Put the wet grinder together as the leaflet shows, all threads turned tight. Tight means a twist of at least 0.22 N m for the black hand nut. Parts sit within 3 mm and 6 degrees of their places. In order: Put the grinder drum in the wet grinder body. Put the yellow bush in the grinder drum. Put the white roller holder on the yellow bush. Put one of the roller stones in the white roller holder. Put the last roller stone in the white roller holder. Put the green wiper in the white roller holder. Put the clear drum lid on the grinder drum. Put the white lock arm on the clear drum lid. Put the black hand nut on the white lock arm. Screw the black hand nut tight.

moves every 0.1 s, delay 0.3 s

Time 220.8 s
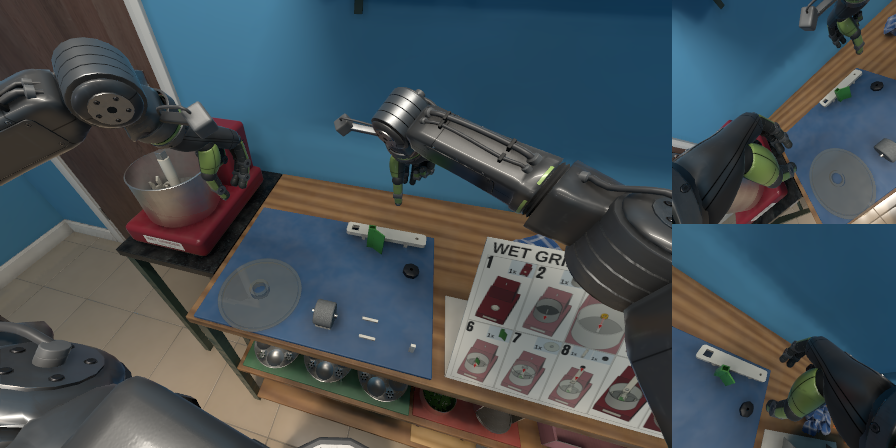C546 R557594363510599493554500584061t515509624i524585625m506585626r490540566l478539560e580549280 L471575351500600499450499413021t515471625i524436625m506435625r490460566l478461559e392549301 E530545

hold
hold
hold
hold
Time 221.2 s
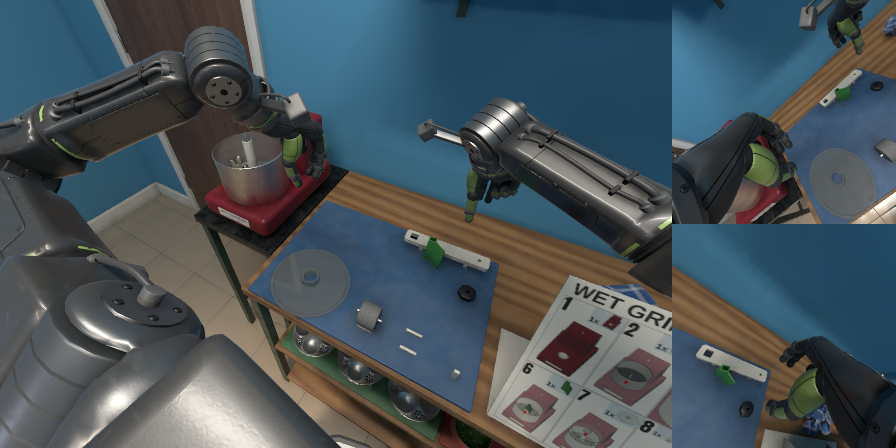C546 R575594354509599492565500576061t515509624i524585625m506585626r490540566l478539560e586549268 L489575354500600499438499421021t515471625i524436625m506435625r490460566l478461559e403549316 E539545

R503496491
R507493482 L501499498t500506500i500494500m500494500
R514488471501500501500 L505504495t500518500i500482500m500482500
R518485461 L509511491500499501500t500525500i500475500m500475500
R521482455501500502500 L515522485500498503500
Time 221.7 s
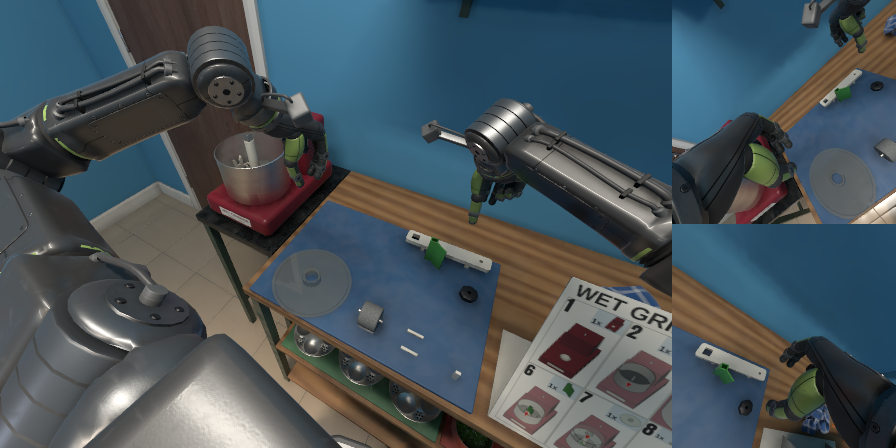C546 R577592350509599492565500576061t515509624i524585625m506585626r490540566l478539560e590549266 L489575354500600499438499421022t515472625i524435625m506434625r490460566l478461559e404549316 E539545

R521482453e536492466 L519531480499497504500
R522482452e533492464 L522536478499497504500
R522484451500499501500e531495461 L523537478499497504500
R522487451500499502500e529498458 L524538477499497505500
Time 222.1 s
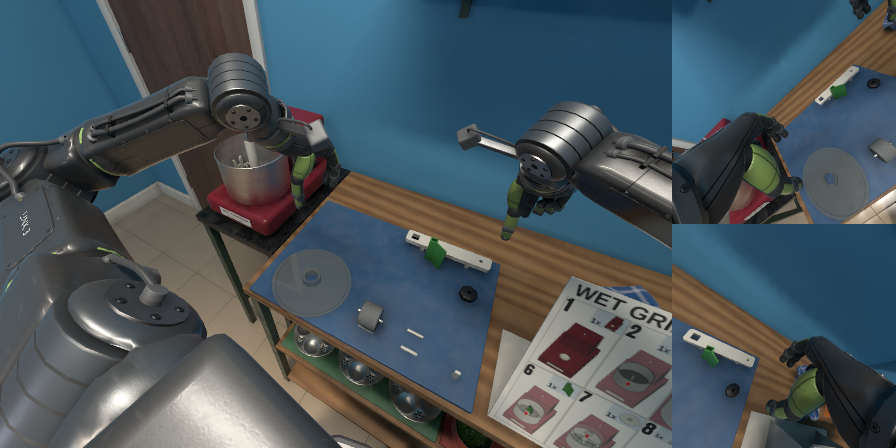C546 R585585333508600494565499576061t515509624i524585625m506585626r490540566l478539560e607547253 L495584349496600498441497420070t515496625i524411626m506410625r490460566l478461559e410561323 E539545

R522490450500500502500e526500456 L524538476500497505500
R522492450500500502500e524501452 L524538476500497504500
R523494449e521502449 L523539477499497504500
R523494449500500501500e517502447 L523539477499497504500
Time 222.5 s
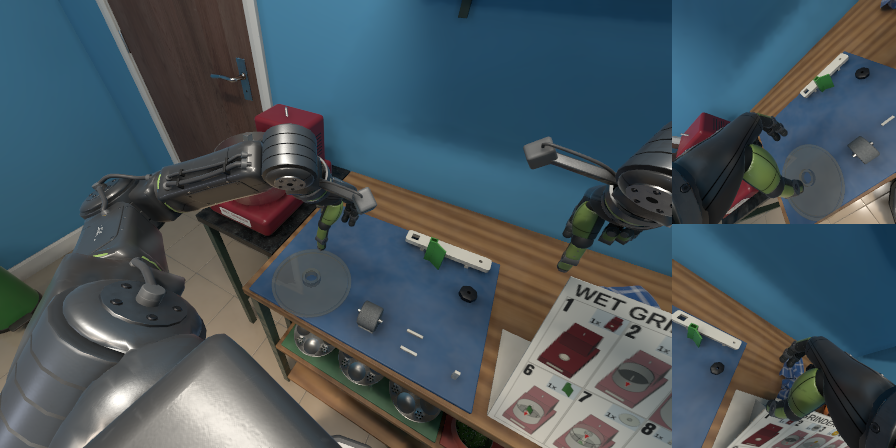C546 R595580312506600495565500576061t515509624i524585625m506585626r490540566l478539560e620545234 L505602340490599497445492417072t515497625i524410625m506410625r490460566l478461559e425579330 E539545

R522494450501500501500 L523538478499497504500
R522495451501499502500 L521536479499498504500
R523495451 L518533482499498503500
R523494450501500501500 L511524488499498502500
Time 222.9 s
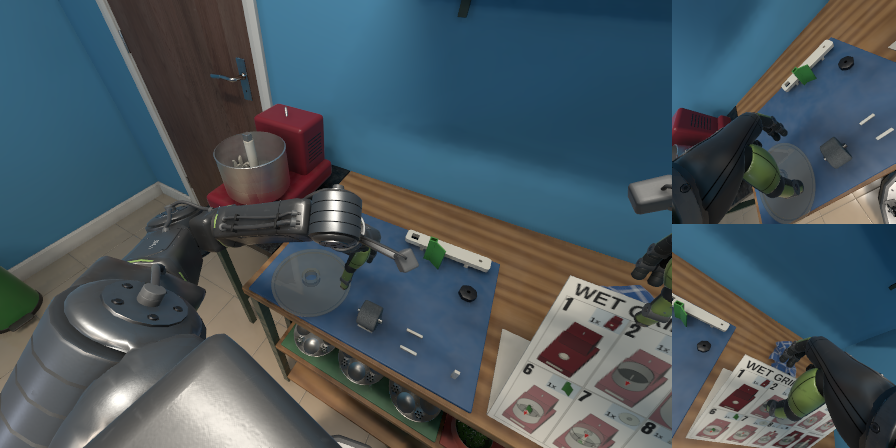C546 R604577290505600497565499576061t515509624i524585625m506585626r490540566l478539560e628546211 L515619330484599494449487415072t515497625i524410625m506410625r490460566l478461559e440593330 E539545

R522494451501500501500 L505515494
R521495451500500502500 L501507497
R521495452500500502500
R521495454501500501500
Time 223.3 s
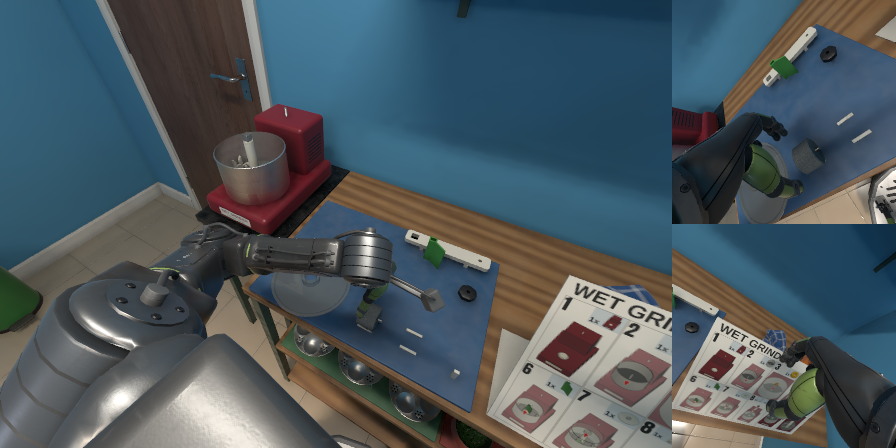C545 R615576269503600499564499577061t515509624i524585625m506585626r490540566l478539560e627549184 L520631325480598493452484414072t515497625i524410625m506410625r490460566l478461559e447601327 E539545

R519495457501500501500
R514496467
R509496479
R504498491500500500500 L499500501
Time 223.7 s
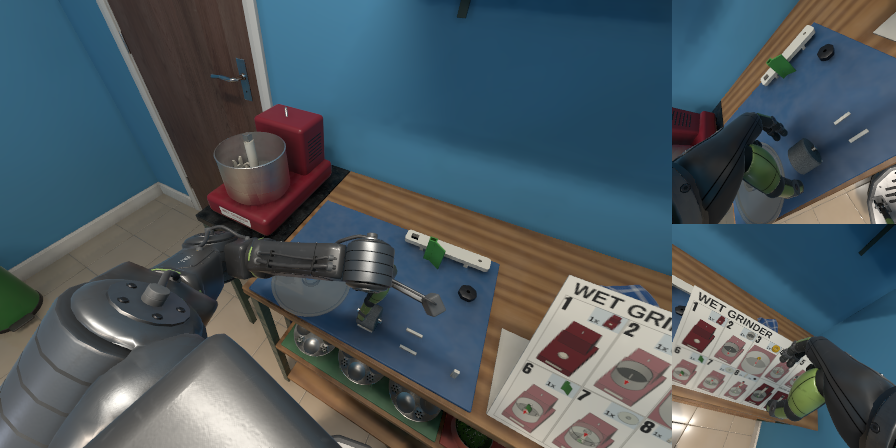C545 R624574249501600499564500577061t515509624i524585625m506585626r490540566l478539560e618550159 L521631325481598493452484414072t515497625i524410625m506410625r490460566l478461559e447601327 E539545

hold
hold
R499499500500500500500
hold
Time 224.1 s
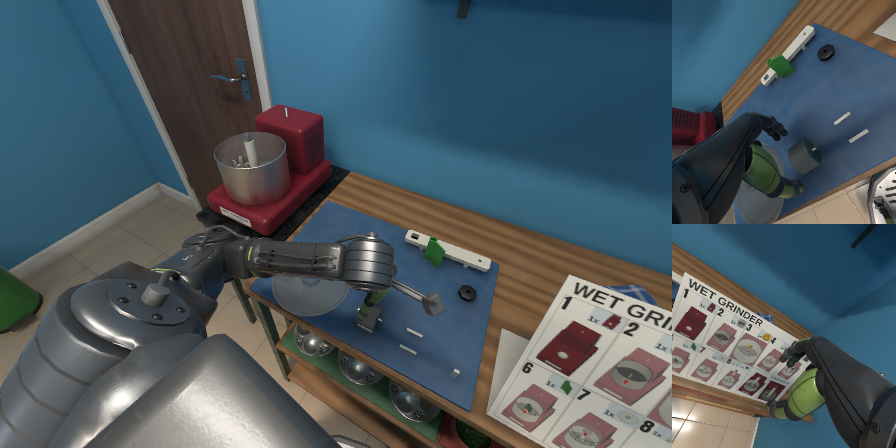C545 R627573243500600500564500577061t515509624i524585625m506585626r490540566l478539560e614551153 L521631325481598493452484414072t515497625i524410625m506410625r490460566l478461559e447601327 E539545

hold
hold
R498499501 L499499501
R497499502
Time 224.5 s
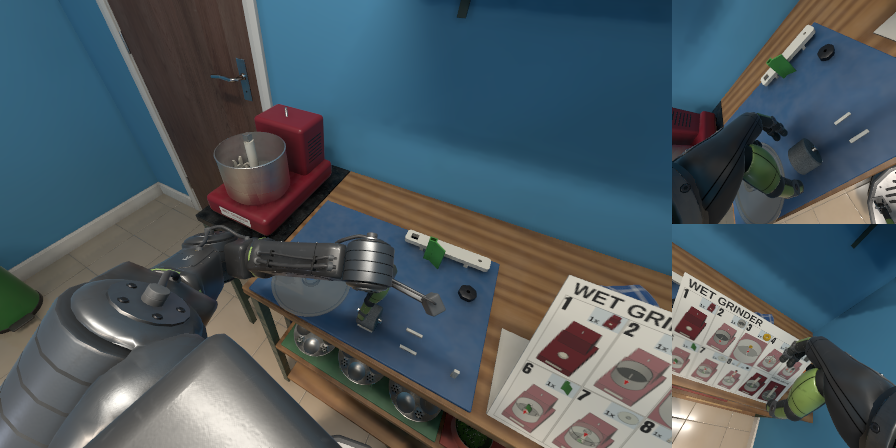C545 R627573243500600500564500577061t515509624i524585625m506585626r490540566l478539560e614551153 L521631325481598493452484414072t515497625i524410625m506410625r490460566l478461559e447601327 E539545

hold
hold
hold
L499501500
L499503499
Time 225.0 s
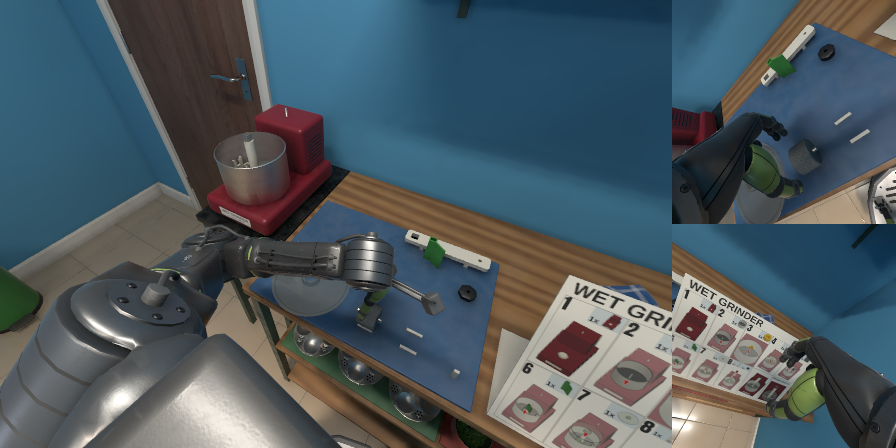C545 R626573243500600500564500577061t515509624i524585625m506585626r490540566l478539560e615551153 L521631325481598493452484414072t515497625i524410625m506410625r490460566l478461559e447601327 E539545

L500506498500499501500
L501508497
L500511498
L500513499
L499514499
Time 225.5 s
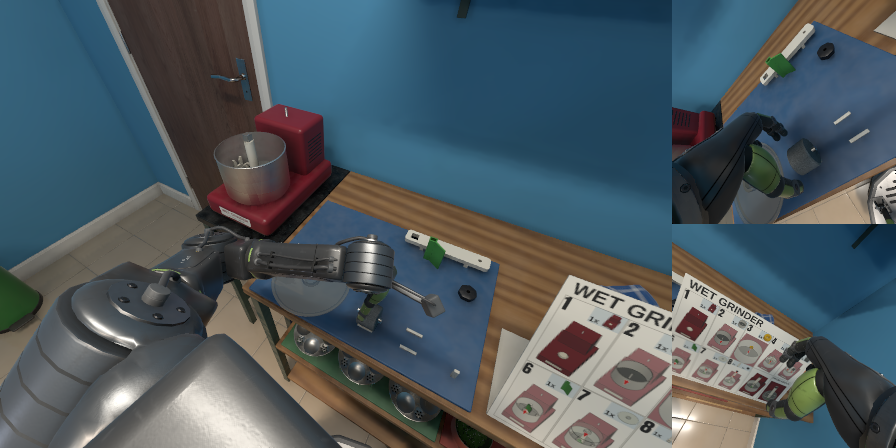C545 R626573243500600500564500577061t515509624i524585625m506585626r490540566l478539560e615551153 L521634325480598492453484413072t515497625i524410625m506410625r490460566l478461559e447602327 E539545

L499515499
L499515500
L499513501t500495500i500504500m500505500
L499509500
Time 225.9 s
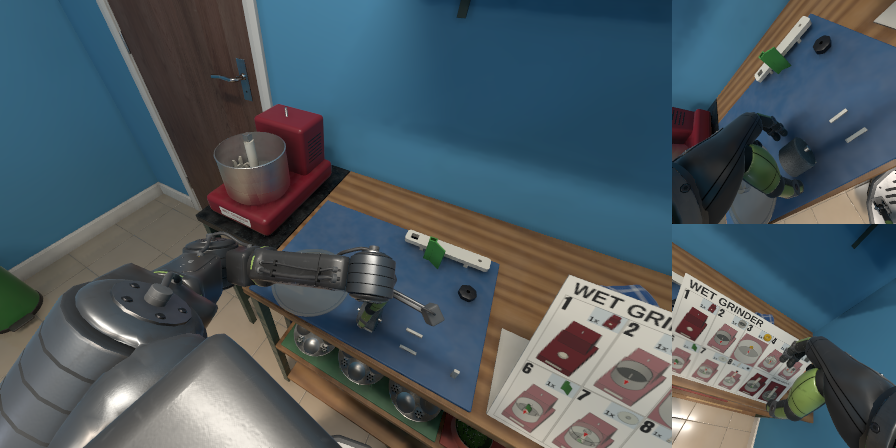C545 R626573244500600500564500577061t515509624i524585625m506585626r490540566l478539560e615551153 L521640324480598492453484413072t515497625i524410625m506410625r490460566l478461559e446604325 E539545

L499506499i500505500m500505500
Lt500496500i500505500m500505500
L499500500t500496500i500505500m500505500
Lt500496500i500505500m500505500
